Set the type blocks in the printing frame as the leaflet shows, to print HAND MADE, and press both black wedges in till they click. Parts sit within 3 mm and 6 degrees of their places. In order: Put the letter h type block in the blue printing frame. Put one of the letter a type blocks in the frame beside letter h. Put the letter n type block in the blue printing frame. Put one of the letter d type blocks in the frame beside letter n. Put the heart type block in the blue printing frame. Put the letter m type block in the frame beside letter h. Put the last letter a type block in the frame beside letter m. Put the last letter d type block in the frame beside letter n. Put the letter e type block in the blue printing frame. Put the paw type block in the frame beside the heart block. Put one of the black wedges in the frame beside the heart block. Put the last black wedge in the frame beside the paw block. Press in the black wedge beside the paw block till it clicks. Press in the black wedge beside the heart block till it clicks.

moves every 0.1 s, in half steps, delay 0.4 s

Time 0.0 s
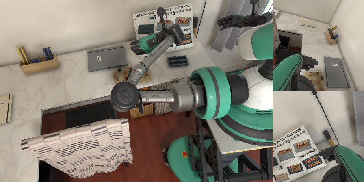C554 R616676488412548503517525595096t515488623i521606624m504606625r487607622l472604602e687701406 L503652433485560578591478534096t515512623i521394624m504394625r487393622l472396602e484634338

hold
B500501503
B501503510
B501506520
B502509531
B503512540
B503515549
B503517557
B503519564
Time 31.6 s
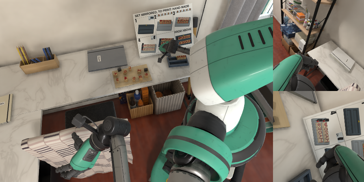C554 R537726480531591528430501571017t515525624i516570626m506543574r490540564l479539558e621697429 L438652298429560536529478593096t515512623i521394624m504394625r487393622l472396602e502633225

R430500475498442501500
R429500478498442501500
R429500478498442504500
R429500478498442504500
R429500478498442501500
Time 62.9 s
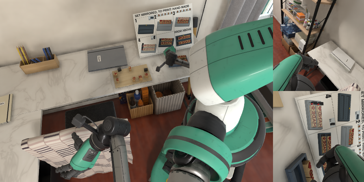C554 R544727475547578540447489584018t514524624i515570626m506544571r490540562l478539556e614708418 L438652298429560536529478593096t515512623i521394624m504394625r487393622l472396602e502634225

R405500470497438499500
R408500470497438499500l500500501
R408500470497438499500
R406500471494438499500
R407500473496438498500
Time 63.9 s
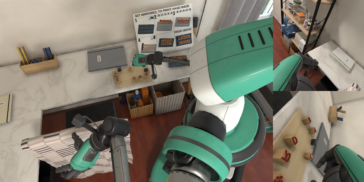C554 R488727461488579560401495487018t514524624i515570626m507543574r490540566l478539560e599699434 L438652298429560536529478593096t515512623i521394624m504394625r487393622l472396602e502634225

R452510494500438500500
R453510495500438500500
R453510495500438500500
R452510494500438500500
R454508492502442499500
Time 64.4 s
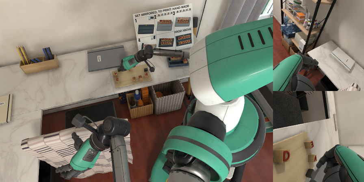C554 R469729456460580545424498435018t514524624i515570626m507543574r490540566l478539560e587690442 L438652298429560536529478593096t515512623i521394624m504394625r487393622l472396602e502634225

R461506492502452499500
R472504495502464499500
R488502496500480500500
R497500499
hold
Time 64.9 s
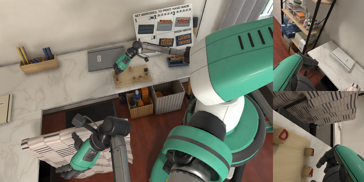C554 R456731453443580518470500405018t514524624i515570626m507543574r490540566l478539560e563685438 L438652298429560536529478593096t515512623i521394624m504394625r487393622l472396602e502634225

hold
R501508504502504499500
R502516506
R501520504500504500500
R500520500
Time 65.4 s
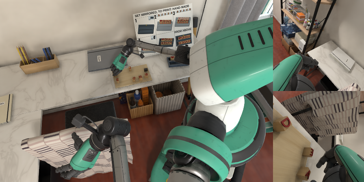C554 R453732453441580510482499402018t514524624i515570626m507543574r490540566l478539560e557682436 L438652298429560536529478593096t515512623i521394624m504394625r487393622l472396602e502634225

R500518500
R500514500
R500506500
hold
hold
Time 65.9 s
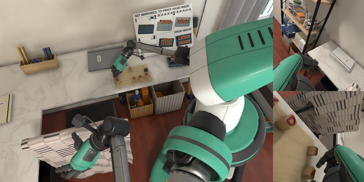C554 R453736453441580512479500402018t514524624i515570626m507543574r490540566l478539560e556684435 L438652298429560536529478593096t515512623i521394624m504394625r487393622l472396602e502634225

Rt501502501i500497500
Rt501504501i500494500
hold
Rt500506500i500494500
Rt500506500i501494500
Rt500503499i500497499
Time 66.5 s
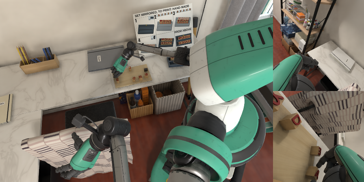C554 R453738453441580512479500402016t515525624i515569626m507543574r490540566l478539560e556684435 L438652298429560536529478593096t515512623i521394624m504394625r487393622l472396602e502634225

Rt501507498i501493498m500500499r500500499l501500499
Rt501511496i502489496m500500497r500500497l501500497
R500496500t501512496i502488496
R500470500t501513496i502487496m500500497r500500497l501500497
R503446501501504502500t501513497m500500497r500500497l501500497
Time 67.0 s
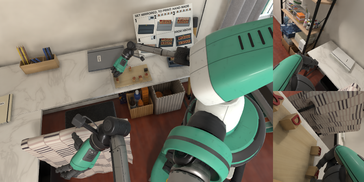C554 R453738453441580512479500402010t515528625i515564626m507543574r490540566l478539560e556684435 L438652298429560536529478593096t515512623i521394624m504394625r487393622l472396602e502634225

R518448502502520506500m500500497
R534464504504536509500m500500497r500500497l500500498
R545480503506546513500
R549490501508552516500m500500497r500501497l500501498
R548498499509554518500
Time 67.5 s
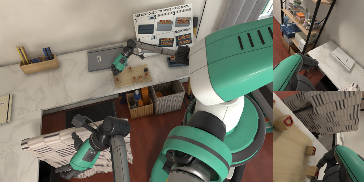C554 R454730454441579515476500403009t515529624i516563625m507544569r490540561l479539555e563685438 L438652298429560536529478593096t515512623i521394624m504394625r487393622l472396602e502634225

R547498498511554517500m500500497
R545498496512554514500m500501498r499501499l500501499
R542496498513552513500e546552454
R543498503514554510500
R547500505514558507500m500501499r500501499l500501499
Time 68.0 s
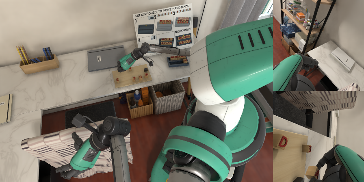C554 R467726456446570547435501424009t515529624i516563625m507544565r491541558l479540552e591691442 L438652298429560536529478593096t515512623i521394624m504394625r487393622l472396602e502633225

R553500508512560504500
R561498512508560502500
R567498518500562500500
R575500522494562499500
R579502521489560498500
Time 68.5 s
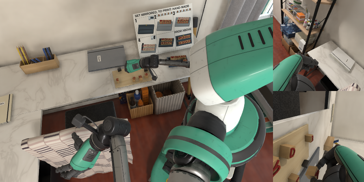C554 R480725457471558576407500464010t515529624i516563625m507545563r490542556l478542551e599707425 L438652298429560536529478593096t515512623i521394624m504394625r487393622l472396602e502634225

R582502522486560500500
R582502525484560501500
R583500526485558503500
R584502525486558504500
R584502525486560504500
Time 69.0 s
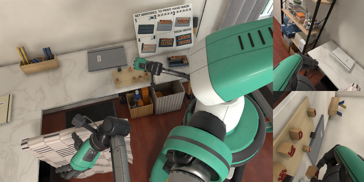C554 R501724462513562577402499518010t515529624i516563625m507545563r490542556l478542551e599714411 L438652298429560536529478593096t515512623i521394624m504394625r487393622l472396602e502634225

R584502525487560506500
R586502524488558508500
R593506527488558508500
R601512528491558508500
R605518528494556506500
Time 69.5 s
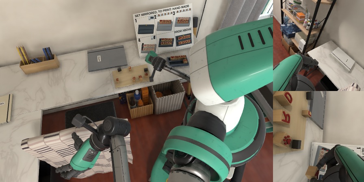C554 R525724469545572552425499566010t515529624i516563625m507545563r490542556l478542551e597717404 L438652298429560536529478593096t515512623i521394624m504394625r487393622l472396602e502633225

R610520527495554503500
R598522524496546501500
R574520517497534499500
R546514510497520499500
R518508502497508499500
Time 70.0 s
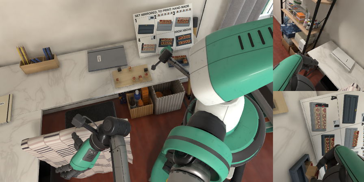C554 R552727475557579521469498595010t515529624i516563625m507545563r490542556l478542551e599718399 L438652298429560536529478593096t515512623i521394624m504394625r487393622l472396602e502633225

hold
hold
R500500500500502500500
R502502503502506499500
R503508505502508499500t502513497i501488497r500501500
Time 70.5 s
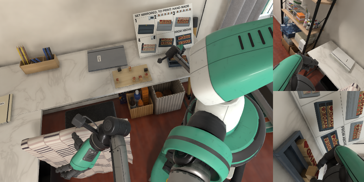C554 R566730478560580506490500599010t515529624i516563625m507545563r490542556l478542551e600718398 L438652298429560536529478593096t515512623i521394624m504394625r487393622l472396602e502633225

R502516503
R501524502
R500524500e513498501
R503520501e519496507
R506514501e517498503
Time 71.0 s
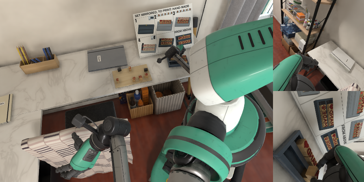C554 R567731479561579504494499600010t516530625i515563626m507545563r490542556l478542551e599718399 L438652298429560536529478593096t515512623i521394624m504394625r487393622l472396602e502633225

R507510500501500502500
R504510499
R502506499
R502504499
hold
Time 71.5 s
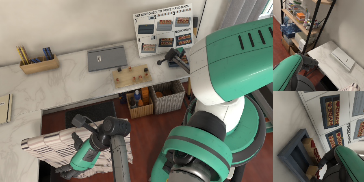C554 R567736479560580505494499600010t516530625i515564626m507545563r490543556l478542551e603718399 L438652298429560536529478593096t515512623i521394624m504394625r487393622l472396602e502633225

hold
hold
Rt501506498i501493498
R501498497t500499500i500499500
R501496497i500501500
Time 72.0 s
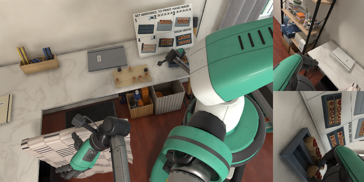C554 R568738479560580505494499600010t516530625i515564626m507545563r490543556l478542551e603718398 L438652298429560536529478593096t515512623i521394624m504394625r487393622l472396602e502633225

R501496497t500498500i500501500
R501492497t500498500i500501500
R501484497t500497500i500502500
R496466498t500496500i500505499m500498503r500499502l500499503
R485452496499502506500i500504499m500499506r500498506
R453456481498504518500i500501500r500500505l501498506
R423470465498504533500i500499500m499500506r500499503l500499503
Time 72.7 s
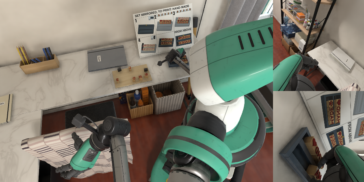C554 R568736478560580505494499600014t515527625i515567626m507545563r490543556l478542551e603718398 L438652298429560536529478593096t515512623i521394624m504394625r487393622l472396602e502634225

R407480459498504537500m499500506r500500502l500500503
R404488458498506540500m500499504r500500502l500500502
R404494458498506540500m500500502r500500502
R403496457501506540500m500500502r500500502l500500501
R405498455501506540500l500500501e471498478
